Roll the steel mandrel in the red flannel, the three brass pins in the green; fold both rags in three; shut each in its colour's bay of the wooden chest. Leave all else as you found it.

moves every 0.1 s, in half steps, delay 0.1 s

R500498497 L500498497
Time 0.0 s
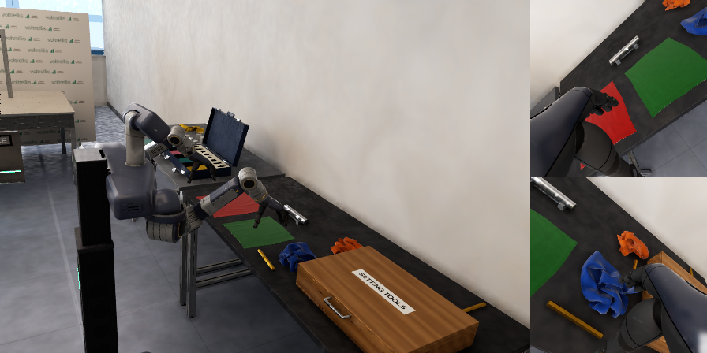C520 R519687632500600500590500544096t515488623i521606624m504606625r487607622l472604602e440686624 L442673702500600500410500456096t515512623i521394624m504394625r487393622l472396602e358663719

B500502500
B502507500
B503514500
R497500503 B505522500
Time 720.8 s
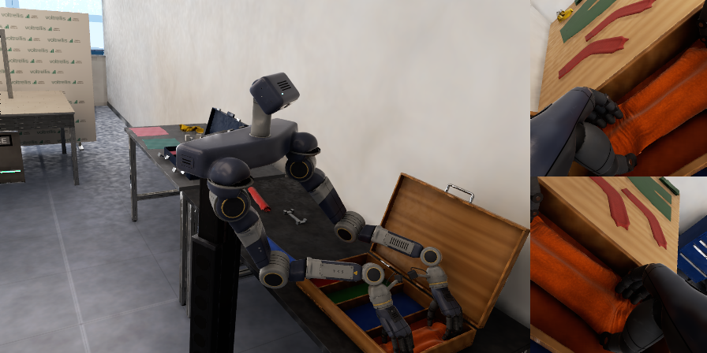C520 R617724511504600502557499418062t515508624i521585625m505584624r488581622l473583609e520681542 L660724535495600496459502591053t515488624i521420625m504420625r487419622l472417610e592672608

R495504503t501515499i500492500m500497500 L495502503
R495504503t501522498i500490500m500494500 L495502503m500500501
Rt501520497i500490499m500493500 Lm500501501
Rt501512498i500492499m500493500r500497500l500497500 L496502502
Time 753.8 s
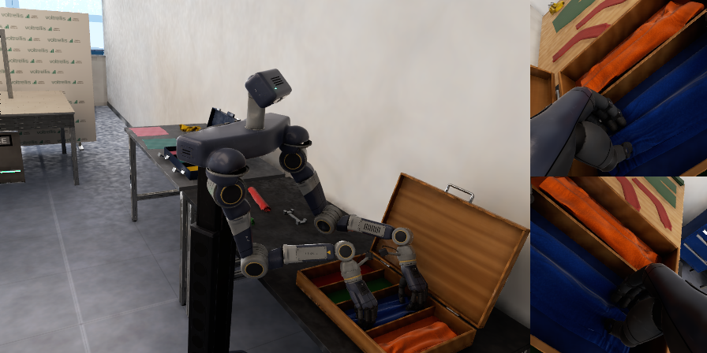C520 R599724542502600505556503417034t515522625i521571626m504571625r487571622l472573610e505687562 L643723566493600501460497592033t515478624i521430626m504430625r487430622l472428610e577680637

Rt500498500i499510498m500508500r501504499 Li500496500m500493500r501495499l501496499
Ri500502500 Li500498500m500496500
Ri501496501 Lm500500501
R499500501t500506499i501500501r500499500
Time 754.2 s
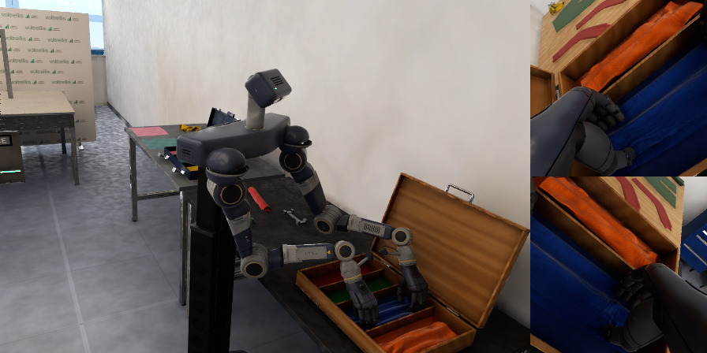C520 R599724542502600505556503417043t515519624i521577624m504578625r488575621l473576609e505687562 L642723566493600501460497592040t515480624i521426625m504425625r488425621l473424609e577680637

R499502501t501513498i500498501m500498500
Rt501519496i500495500m500496500l500499500 L497500500m500501500
Rt501517496i500493499m500495500
R497502500t501509498m500495500r500498500l500497500
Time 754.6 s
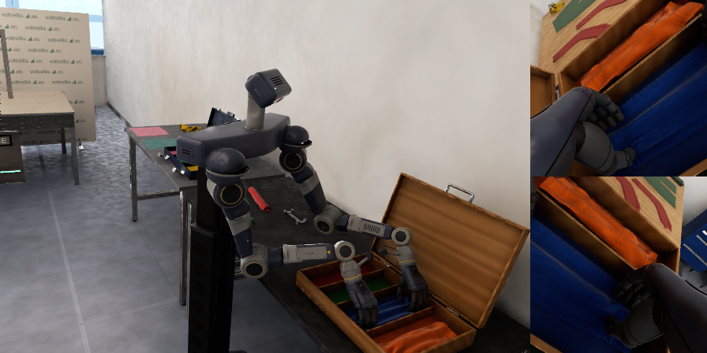C520 R599724542503600505556503417022t516536621i521572625m504575624r488574621l473576609e505687563 L642723566493600501460497592040t515481624i521426625m504426626r488425621l473424609e577680637

Rt499484503i500501501m500499501r499500500l500500501
Rt499480504i500503501r500501500l500501500
R497502500t499483503 L497500500m500501499
Ri500502500m500501501
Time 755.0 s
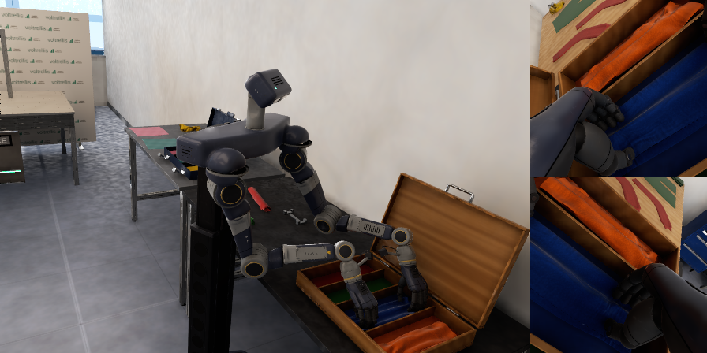C520 R599724542503600505556503417036t515522624i521572625m504573625r488574621l473576609e505687563 L642724566493600501460497592040t515481624i521426625m504426625r488425621l473424609e577680637

hold
Ri500502500
hold
Rm500502501 L499500499
Ri500501501 Lm500499501
Rm500502502
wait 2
R497502497i500501500
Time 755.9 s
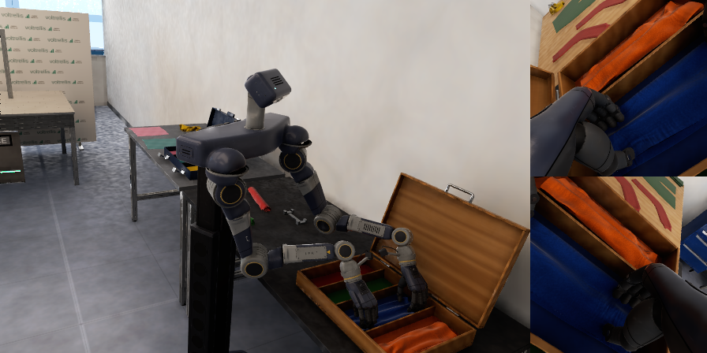C520 R599724542503600505556503417039t515520624i521574626m504573626r488574621l473576609e505687563 L642724566493600501460497592039t515481624i521426625m504427625r488425621l473424609e577680637

hold
Lm500498500
Ri500500499m500503501 Lm500498501
R497504500m500503500
L497500500
hold
Rm499503501
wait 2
R497492497500500500500m500503501 L497492500
R497480497499502499500 L497480500499500499500m499498500
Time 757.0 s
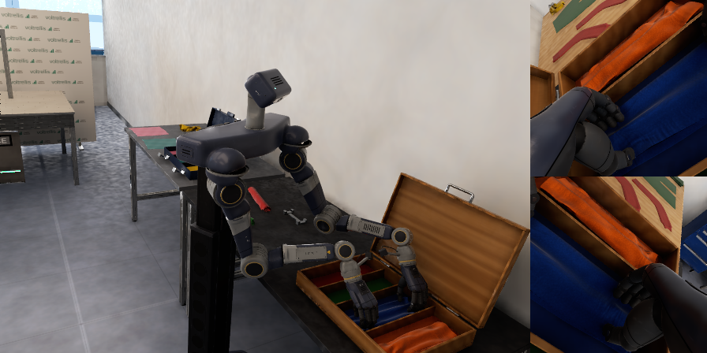C520 R599723542502600505556503417040t515520624i521574625m503575626r488574621l473576609e505687563 L642723566493600501460497592040t515481624i521426625m504426626r488425621l473424609e577680637

R497466500497502497500m500501500 L499466499497500497500
R496456502497500497500m500498500 L497458500496500496500m500500499
R497454500 L497452500m501501500
R497454500499500499500 L497454500
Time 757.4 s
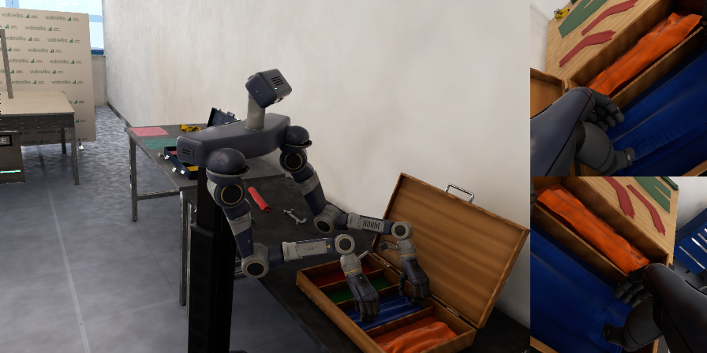C520 R599715542504600503555500417040t515520624i521574625m504575626r488574621l473576609e506687563 L642715566495600498460500592040t515481624i521426625m504425625r488425621l473424609e577680638

R499454499 L499454499m500501500
R499456499m500499499 L499456499
R499464499 L497464500
R496474499 L496472499
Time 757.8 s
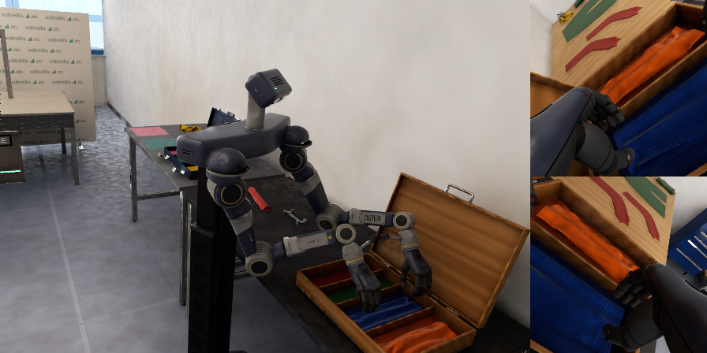C520 R599706542504600503555500417039t515520624i521574625m504574625r488574621l473576609e509685564 L643706566495600498460500592040t515481624i521426625m504426625r488425621l473424609e580679638

R496486499 L496484499
hold
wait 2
R497498500
hold
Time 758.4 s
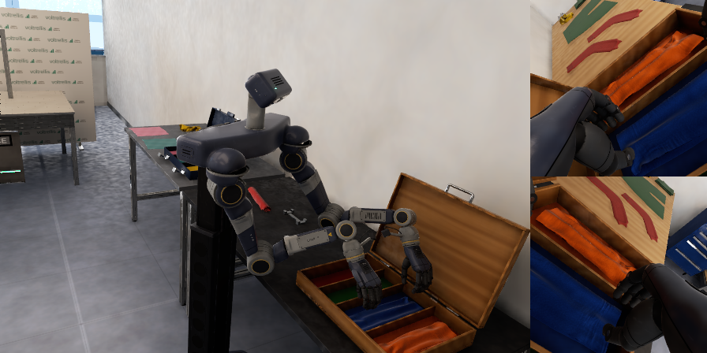C520 R599704542504600503555500417039t515520624i521574625m504573625r488574621l473576609e509685564 L642704566495600498460500592040t515481624i521426625m504426625r488425621l473424609e580678637

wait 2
R493498493500494500500t500491500i500508500m500509500r500509500l500509500 L487498502500496500500t500509500i500491500m500491500r500491500l500492500
R487498488499488501500t500486500i500513500m500514500r500513500l500510501 L478498504499490499500t500513500i500487500m500487500r500487500l500489500
R479496481499482501500 L464496508500486497500m500488500
R473494479499476501500 L454494510503482497500
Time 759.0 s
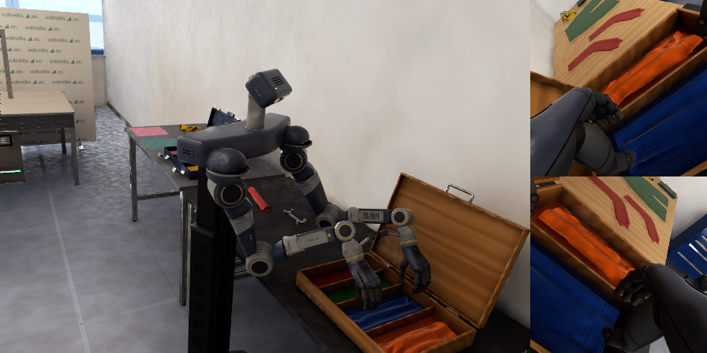C520 R597704540503600502560500420058t515511625i521583625m504583625r488584621l473586609e507687562 L640704567496600497456500590058t515489624i521416625m504417625r488416621l473415609e576681639

R472494478499474501500r500502500l500502500 L450494511503480497500
R475496477499476501500l500503499 L448494510501480499500
R477498477499476501500 L448496510501480499500
R477496477499474501500 L447496509501478499500
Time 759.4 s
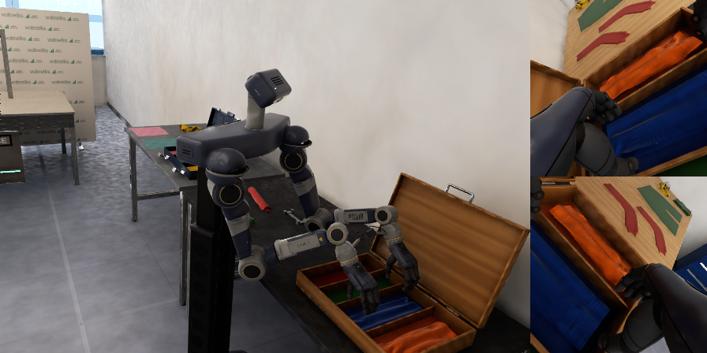C520 R592703535502600502574500433066t515506624i521587625m504587625r488587621l473588609e502689559 L629703569498600498443501582065t515493624i521413625m504413625r488413621l473413609e565687640

R477496477500474500500 L444496509500476500500
R477496477500474500500 L442496508500474500500
R476496479500474500500l499504499 L441496506500474500500
R476496482500474500500 L439496505501476501500
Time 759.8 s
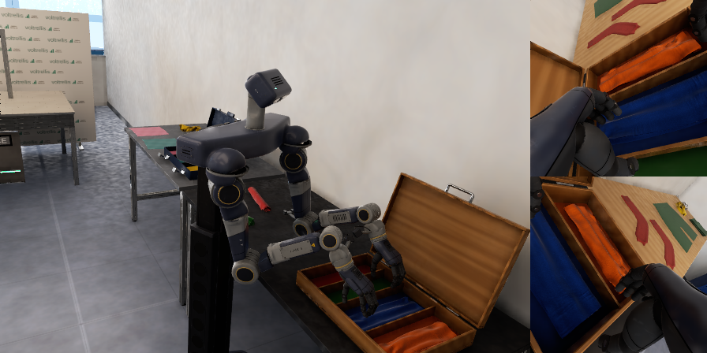C520 R587702530501600501586500450066t515506624i521587625m504587625r488587621l474586610e498690556 L617702571499600497428501569066t515493624i521413625m504413625r488413621l473413609e553691640

R479496481501474499500 L442496505501476501500
R481498483500476500500 L442496505500474500500
R482496484500476500500 L441498503500474500500
R482496487500474500500 L441498503501476501500
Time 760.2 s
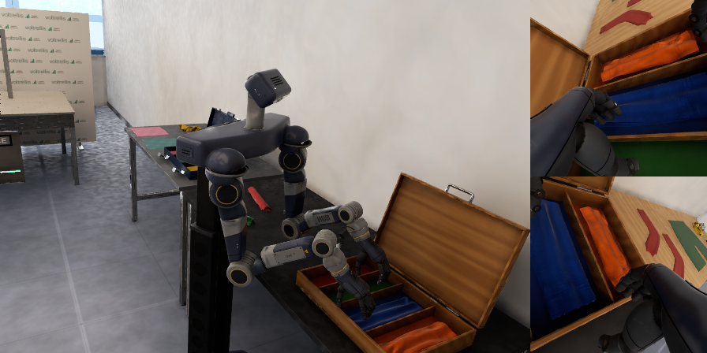C520 R583702526501600502595500467066t515506624i521587625m504587625r488587621l473590609e496691555 L604702572499600497416501554066t515493624i521413625m504413625r488413621l473413609e543693641

R484498488500480500500 L451496501501480501500
R488498492500486500500 L465496501500486500500
L482500500500494500500
hold
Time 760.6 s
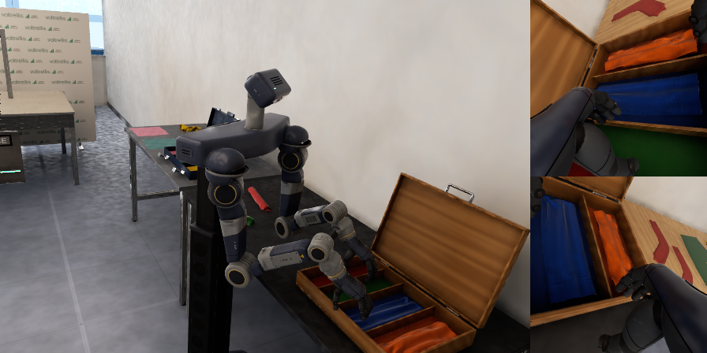C520 R580701524500600502598500481066t515506624i521587625m504587625r488587621l473590609e495691554 L595701572500600497409501542066t515493624i521413625m504413625r488413621l473413609e539693642

hold
L499498501
hold
R497498500 B497502504
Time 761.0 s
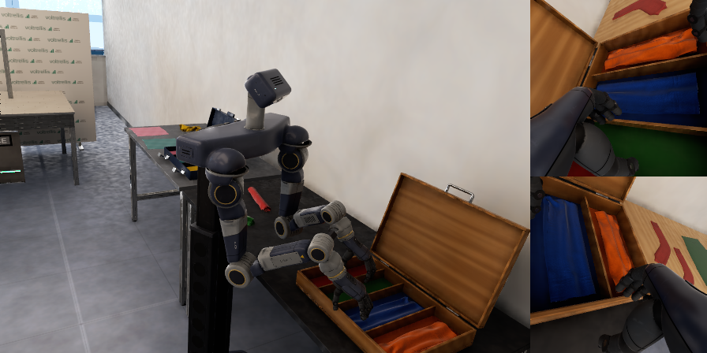C520 R581701524500600502598500481066t515506624i521587625m504587625r488587621l473590609e495691554 L595701572499600497409501542066t515493624i521413625m504413625r488413621l473413609e539693642

B490506512
B483510522
B476513530
B469517538
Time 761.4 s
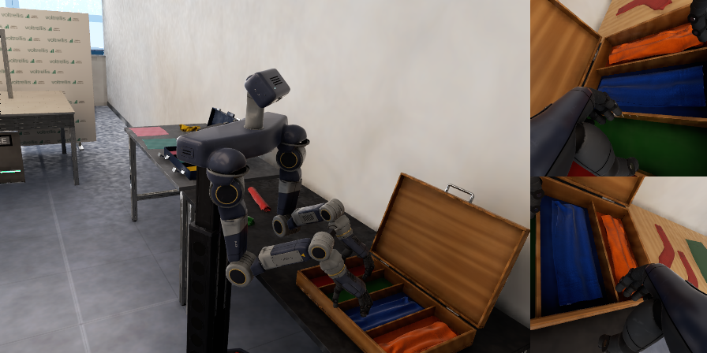C520 R582702533500600502599500485066t515506624i521587625m504587625r488587621l473590609e495691561 L594701582500600498407500538066t515493624i521413625m504413625r488413621l473413609e533693652

B463520546
B458523553
B453525559
B448527564
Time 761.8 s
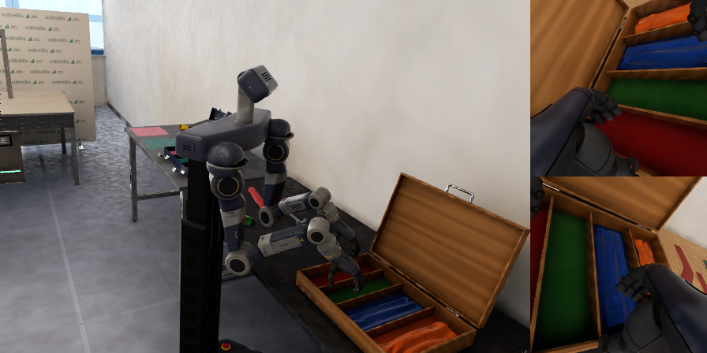C520 R582701560500600502600500498066t515506624i521587625m504587625r488587621l473590609e492691575 L588701610500600498403500526066t515493624i521413625m504413625r488413621l473413609e520693669

B444529569
B442530572
B440531575
B438531577
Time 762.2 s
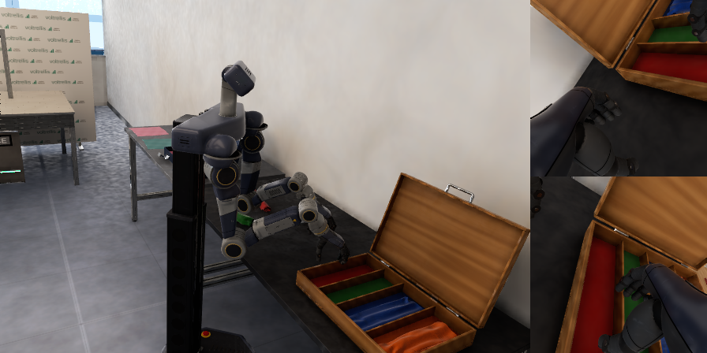C520 R573701609500600502598500522066t515506624i521587625m504587625r488587621l473590609e482691605 L567701659500600497400501502066t515493624i521413625m504413625r488413621l473413609e483693703

B438531577
R497498497501500499500 B438531576
B440531574
R498500496 B442530572
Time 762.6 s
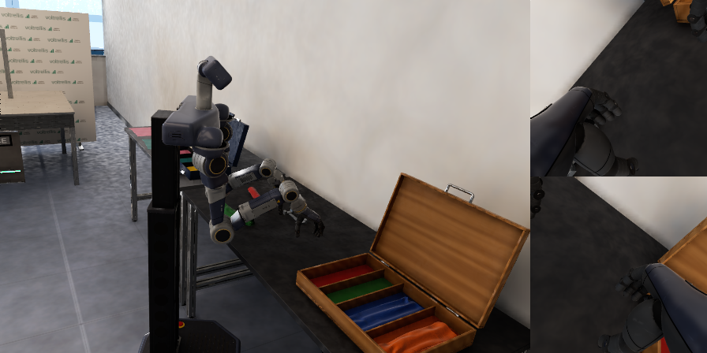C520 R553701655499600502590500544066t515506624i521587625m504587625r488587621l473590609e465691629 L536701702501600497402500479066t515493624i521413625m504413625r488413621l473413609e444693725

B445528569
B449527564
B453525558
B458522551
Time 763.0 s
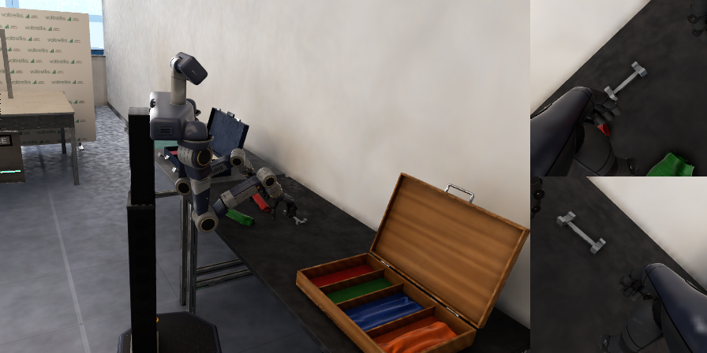C520 R528701689499600502579500561066t515506624i521587625m504587625r488587621l473590609e448691645 L501701732502600498409501459066t515493624i521413625m504413625r488413621l473413609e408693735

B464519544
B471516537
B478513529
B484509521
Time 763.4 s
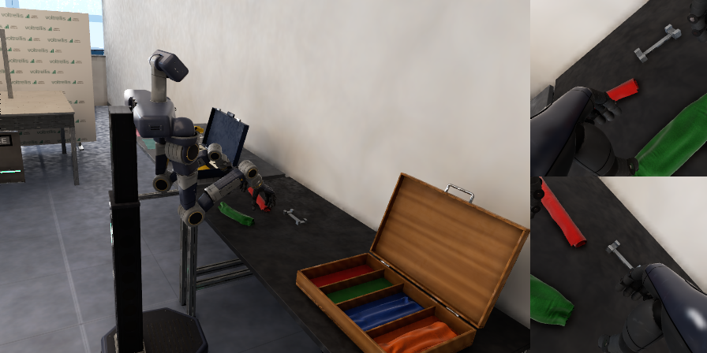C520 R508701708499600502570500571066t515506624i521587625m504587625r488587621l473590609e436691653 L476701746502600498415501448066t515493624i521413625m504413625r488413621l473413609e386693738

B491505512
hold
hold
B500500500
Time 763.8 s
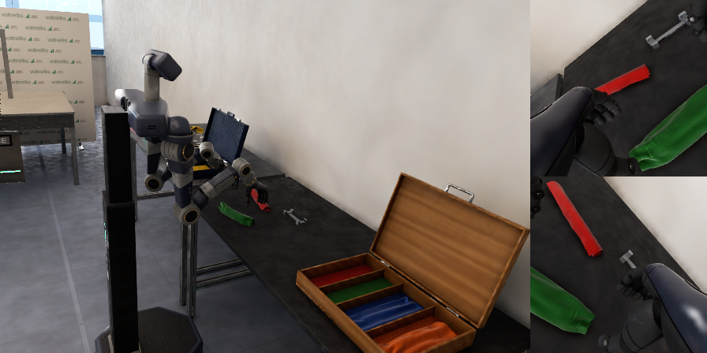C520 R503701712499600502568500573066t515506624i521587625m504587625r488587621l473590609e434691655 L470701749502600498416501445066t515493624i521413625m504413625r488413621l473413609e382693738

R497502500 L497502500
R492504500 L490504502
R490506502 L489508501
R493508502 L492510500
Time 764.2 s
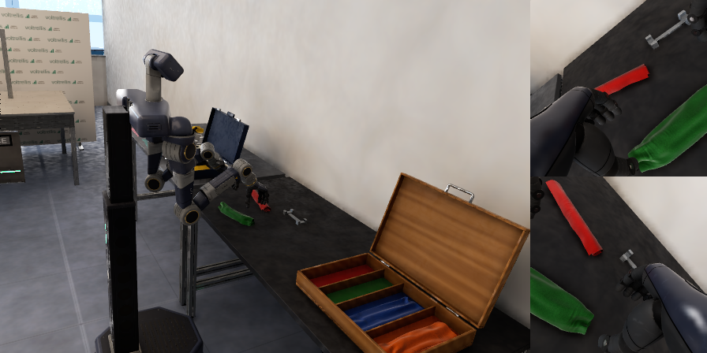C520 R503702712499600502568500573066t515506624i521587625m504587625r488587621l473590609e433691654 L470702750502600498416501445066t515493624i521413625m504413625r488413621l473413609e380693737

R496510502 L494510500
R496510502500498500500 L496510502
R496510502 L494510500500498500500
R494510500 L493508499
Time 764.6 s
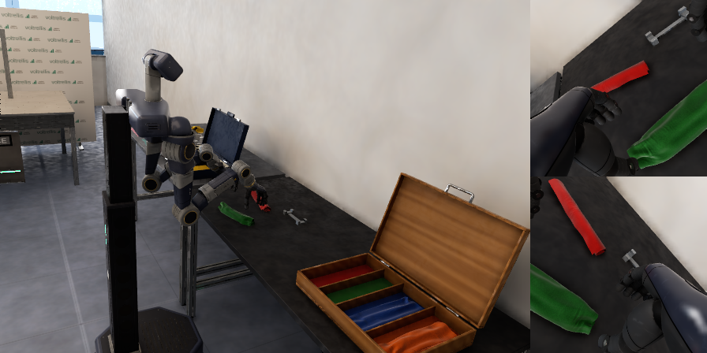C520 R502705712499600502567500574066t515506624i521587625m504587625r488587621l473590609e432692652 L469705750502600498417500445066t515493624i521413625m504413625r488413621l473413609e378693734

R494508500 L493508499
R494508500 L493508502
R496510502 L494510500
R496510502 L494510500
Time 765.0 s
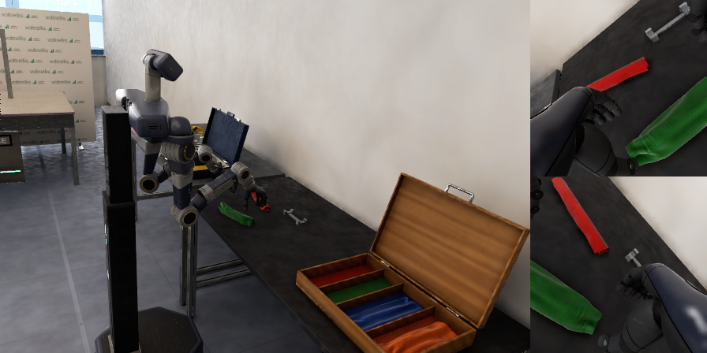C520 R501707713499600502567500574066t515506624i521587625m504587625r488587621l473590609e431692651 L467707750502600498417501444066t515493624i521413625m504413625r488413621l473413609e375693732

R494508500500498500500 L494510500
R494508500 L496508502
R496510502 L496510502501498501500
R496510502 L494510500
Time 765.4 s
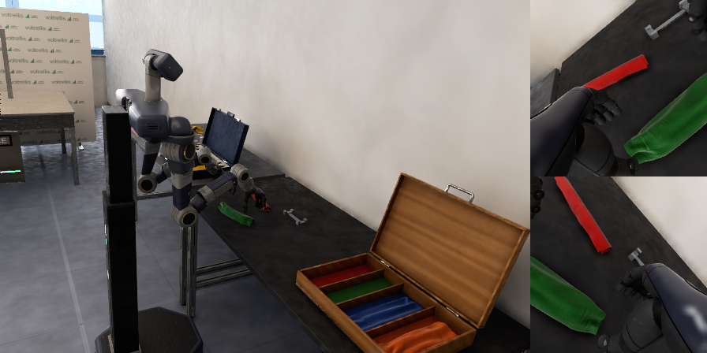C520 R501709713499600501567500574066t515506624i521587625m504587625r488587621l473590609e430692650 L467709751502600498417501444066t515493624i521413625m504413625r488413621l473413609e374693730

R496510502 L496510499
R494510500 L494510500
R496510499 L494510500
R497510500 L494510500
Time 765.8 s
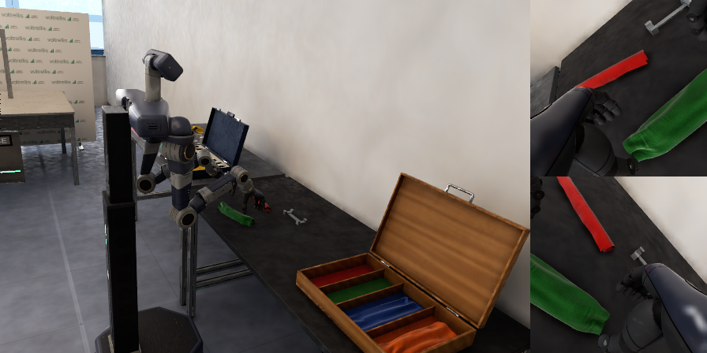C520 R500712714499600501567500574066t515506624i521587625m504587625r488587621l473590609e430692649 L466712751501600499417500444066t515493624i521413625m504413625r488413621l473413609e372692729

R497510500500498500500 L497510500
R497510500 L497510500
R499510499 L497510500
R497510500 L497510500500498500500
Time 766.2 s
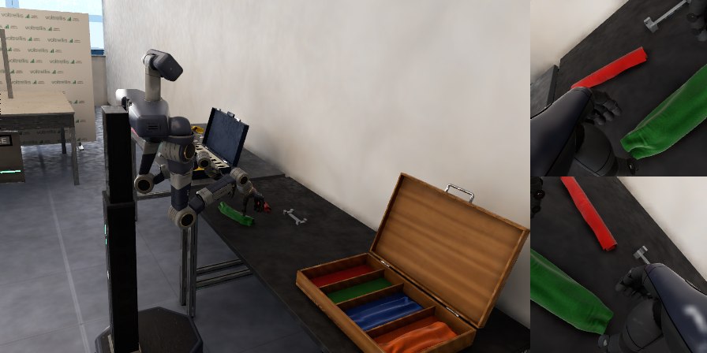C520 R500714714499600501566500575066t515506624i521587625m504587625r488587621l473590609e429693648 L466714751501600499417500444066t515493624i521413625m504413625r488413621l473413609e371692727

R497510500 L497510500
R497508500 L496510499
R497508500 L497510497
R497510500 L499510499
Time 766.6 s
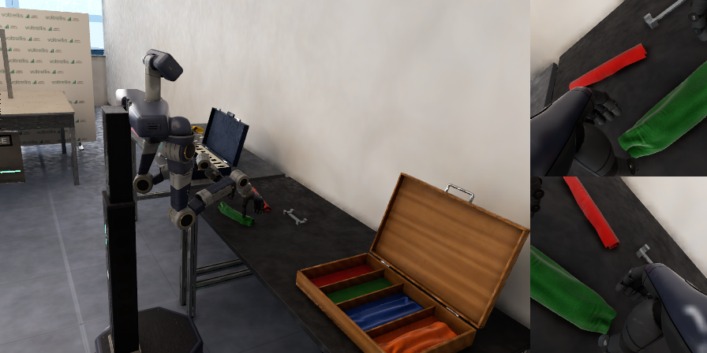C520 R500716714499600501566500575066t515506624i521587625m504587625r488587621l473590609e429693647 L465716751501600499418500443066t515493624i521413625m504413625r488413621l473413609e370692726

R499512499 L500510500
R499510499 L499510499
R499510499 L499510499
R499510499 L499510499
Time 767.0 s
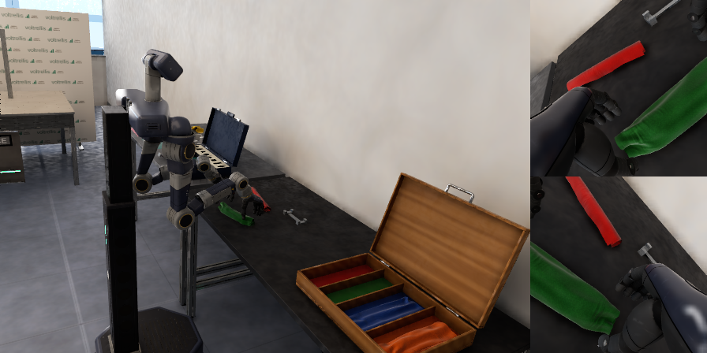C520 R500719714499600502566500575066t515506624i521587625m504587625r488587621l473590609e428693646 L465719751501600499418500443066t515493624i521413625m504413625r488413621l473413609e369691725

R499510499 L499510499
R499510499 L499510499
R499510499 L497510500
R499510499 L497510500
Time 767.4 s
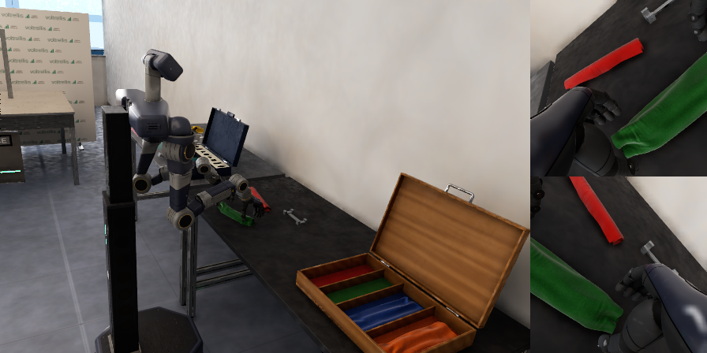C520 R500721714499600501566500575066t515506624i521587625m504587625r488587621l473590609e428693645 L465721751501600499418500443066t515493624i521413625m504413625r488413621l473413609e368691724

R499510499 L499510499
R499510499 L499510499
R497510500 L499510499
R497510500 L499510499
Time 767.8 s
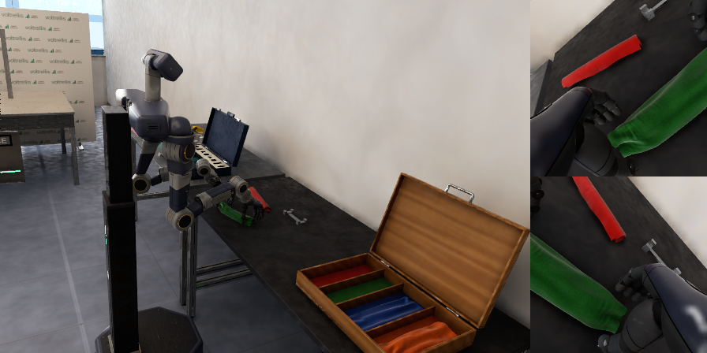C520 R500724714499600501566500575066t515506624i521587625m504587625r488587621l473590609e427693644 L465724751501600499418500443066t515493624i521413625m504413625r488413621l473413609e368691724

R499510499 L497510500
R499510499 L497510500
R499510499 L499510499
R499510499 L499512499
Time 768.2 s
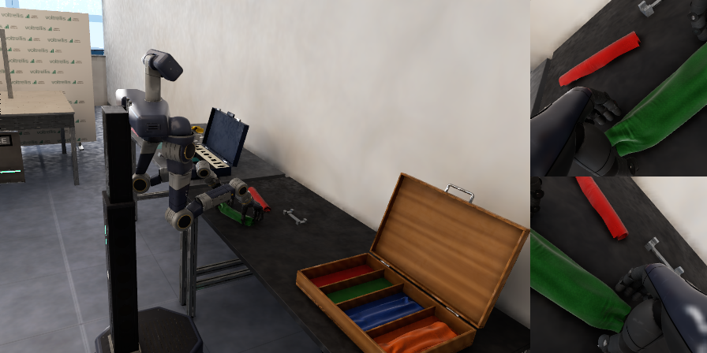C520 R500726714499600501566500575066t515506624i521587625m504587625r488587621l473590609e427693644 L465726751501600499418500443066t515493624i521413625m504413625r488413621l473413609e367691723

R499508499 L499510499
R499504499
hold
hold
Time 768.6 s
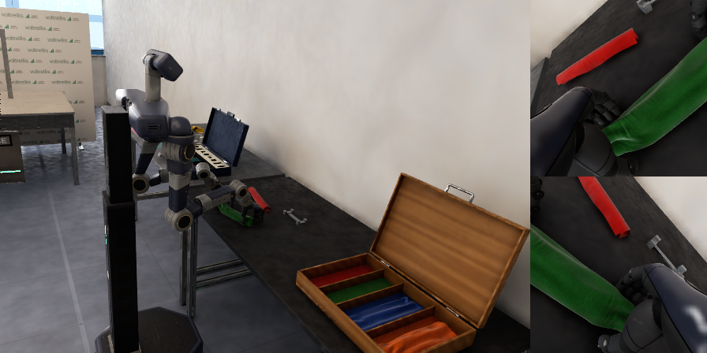C520 R500728714499600501566500575066t515506624i521587625m504587625r488587621l473590609e427693643 L465728751501600499418500443066t515493624i521413625m504413625r488413621l473413609e367691723

hold
hold
R499498501 L499498501
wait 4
R499500499 L497500500
hold
L499502499
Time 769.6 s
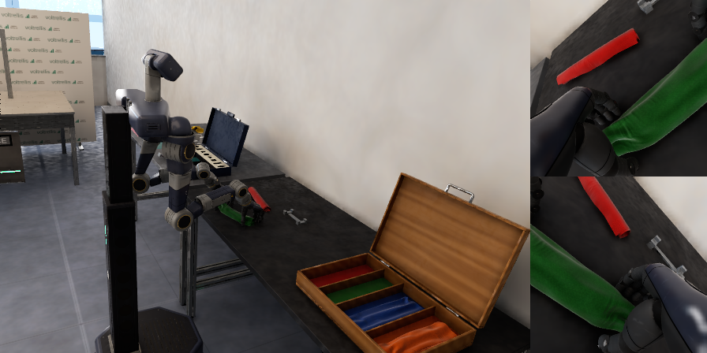C520 R500728714499600501566500575066t515506624i521587625m504587625r488587621l473590609e427693643 L465728752501600499418500443066t515493624i521413625m504413625r488413621l473413609e367691723

R499502499
hold
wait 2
Rt500505500i500494500m500495500r500495500l500496500 Lt500493500i500506500m500505500r500505500l500505500
hold
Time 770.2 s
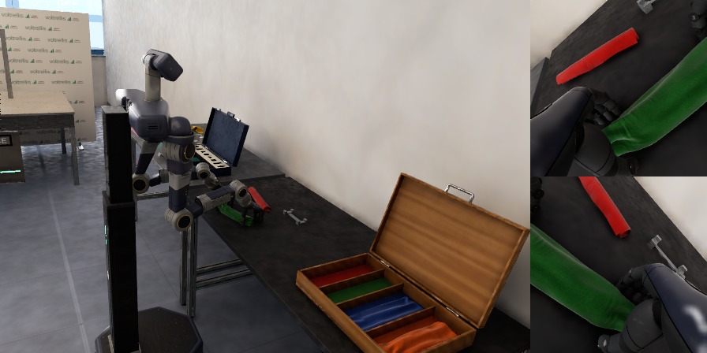C520 R500728714499600501566500575066t515506624i521587625m504587625r488587621l473590609e427693643 L465728751501600499418500443065t515493624i521413625m504413625r488413621l473413609e367691723

Rt500505500i500494500r500495500l500496500 Lt500493500i500506500m500505500r500505500l500505500
Rt500505500i500495500m500495500r500495500l499496500 Lt500495500i500505500m500505500r500505500l500505500
Ri500495500m500495500r500495500l500495500 Lt500496500i500505500m500505500r500505500l500505500
Rt500504500i500495500r500495500l500495500 Lt500496500i500505500m500505500r500505500l500505500
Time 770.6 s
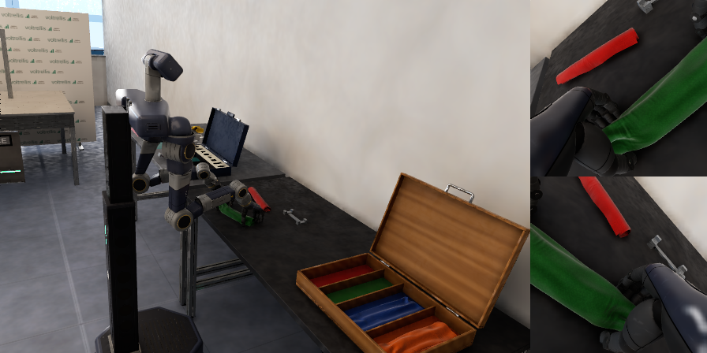C520 R500728714499600501566500575053t515512624i521579625m504581625r488581621l473583609e427693643 L465728751501600499418500443050t515485624i521421625m504419625r488419621l473420609e367691723

R497500500t500504500i500496500m500496500r500495500l500496500 Lt500497500i500505500m500505500r500505500l500505500
Rt500504500i500496500m500496500r500495500l500495500 Lt500496500i500504500m500505500r500505500l500505500
R499502499t500504500i500496500m500496500r500495500l500495500 Li500504500m500505500r500505500l500505500
Rt500505500i500496500m500496500r500495500l500495500 Lt500496500i500504500m500505500r500505500l500505500
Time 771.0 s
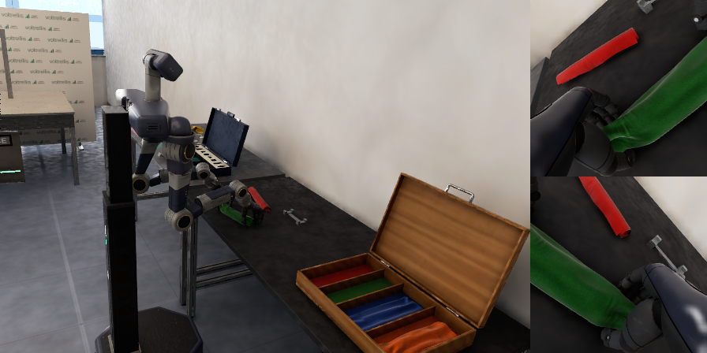C520 R499728714499600501566500575045t515515624i521574625m504576625r488575621l473577609e427693643 L465728751501600499418500443040t515481624i521427625m504426625r488426621l473426609e367691723

Ri500496500m500496500r500495500l500495500 Lt500496500i500504500m500505500r500505500l500505500
Rt500505500m500496501r500495500l500495500 L500502500t500496500i500504500m500505500r500505500l500505500
R500500500t500505500i500496501m500496501r500495500l500495500 Lt500496500i500504500m500505500r500505500l500505500
Rt500506500m500495500r500495500l500495500 L499500499t500496500i500504500m500505500r500505500l500505500
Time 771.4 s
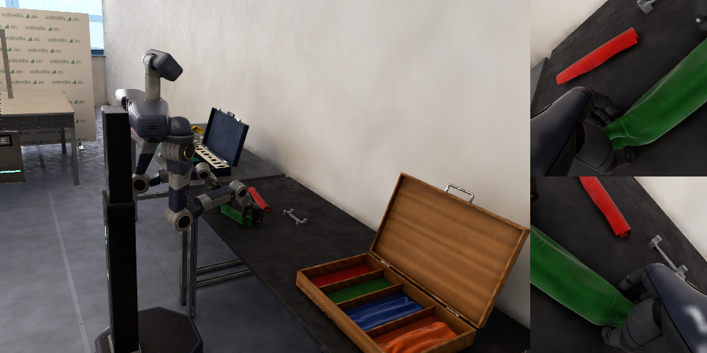C520 R500728714499600501566500575037t515518625i521570625m504571625r488568621l473571609e427693644 L465728752501600499418500443031t515477624i521431625m504432625r488432621l472433609e367691723

R499502499t500506500i500496500m500494500r500495500l500495500 Lt500496500i500504500m500505500r500505500l500505500
Rt500506500i500493500m500494500r500495500l500495500 Lt500496500i500505500m500505500r500505500l500505500
Rt500506500m500495500r500495500l500495500 Lt500495500i500505500m500505500r500505500l500505500
Rt500506500i500494500m500494500r500495500l500495500 Lt500495500i500505500m500505500r500505500l500505500
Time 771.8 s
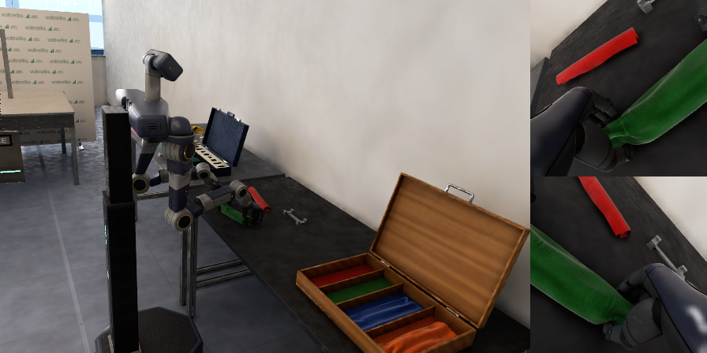C520 R500728714499600501566500575026t515524625i521564626m504564626r488562621l473565609e427693644 L465728751501600499418500443022t515474624i521436625m504438625r488438621l472439609e367691723

Rt500507500i500493500m500494500r500495500l500495500 L500502500t500495500i500505500m500505500r500505500l500505500
R499500499t500507500i500493500m500494500r500495500l500495500 Lt500495500i500505500m500505500r500505500l500505500
Rt500507499i500493499m500494499r500495500l500495500 L497502500t500494500i500506500m500505500r500505500l500505500
Rt500507500i500491499m500494500r500495500l500495500 Lt500493500i500506500m500505500r500505500l500506500
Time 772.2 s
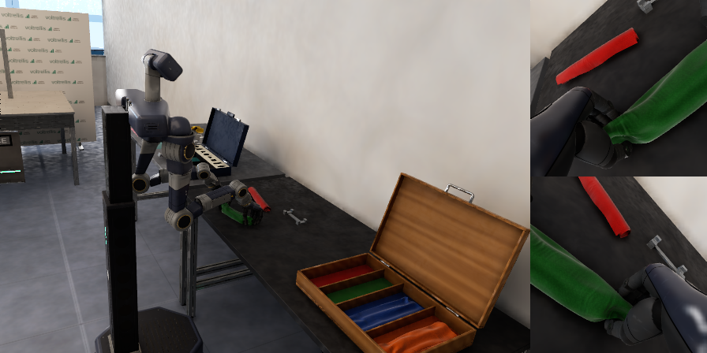C520 R500728714499600501566500575014t515530625i521559626m504558626r488557622l473560609e427693644 L465728751501600499418500443014t515470625i521440626m504443625r488443622l472444609e367691723

R499502499t500506500i500492499m500494500r500495500l500495500 Lt499493500i500507500m500505500r500505500l501506500
Rt500506500i500492499m500495500r500495500l500495500 L499502499t499492499i500508499m500506499r500505500
Rt500508499i500492497m500494499r500495500l500495500 L499502499t499491499i500509498m500506499r500505500
R499502499t500506498i499494498m500498499r500496500l500495500 Lt500490499i500508498r500504500
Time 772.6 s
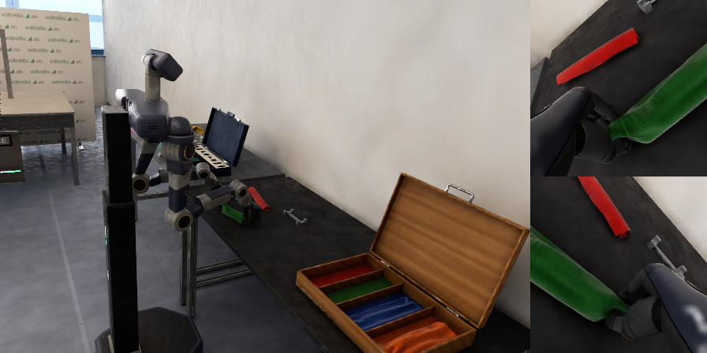C520 R500728714499600502566500575004t515534626i522553627m504552626r488550622l473553609e427693644 L465728751501600499418500443004t515466626i521446627m504449626r488450622l473451609e367691723

Rt501516495i499490497m501496498 L497500500t500488497i500508498m500503499
Rt502524491i498486494m501494496 L497502500t501478493i499513496m501506497
R499500499t502528489i498483493m501492496 Lt502470488i498518493m501509496
Lm501510495
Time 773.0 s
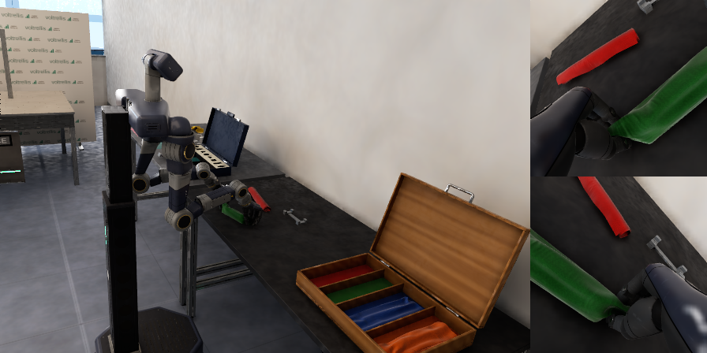C520 R500728714499600502566500575002t516534625i522551626m504551626r488547622l473549609e427693644 L465728752501600499418500443002t516465626i522448626m504449627r488453622l473452609e367691723

Lt502470488
R499502499
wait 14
R499500499
hold
R499502499
hold
hold
